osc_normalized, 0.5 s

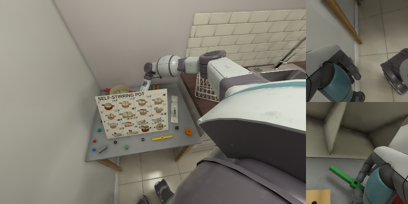R 635 -352 832, -1 4 -100, -40 91 4, 6, tips 24 38 132, 27 74 134, 9 55 84. L 79 221 561, -45 -1 -89, -89 0 45, 30, tips 21 -33 153, 30 -83 154, 6 -83 155. Base. Head -36 51. Camera 104 -45 1533, 51 -37 -78, -59 -81 0

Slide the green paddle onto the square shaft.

[0.126, 0.112, 0.314, -0.003, 0.004, -0.483, 0.92, -0.001, -0.007, 0.002, 0.000, 0.006, 0.004, 0.000, 0.003, -0.014, 0.000, 0.000, 0.000, 0.000, 0.000, 0.000, 0.50, 0.000, 0.000, 0.000, 0.000, 0.000, 0.000, 0.000, 0.000, 0.000, 0.000, 0.000, 0.000, 0.000, 0.000]
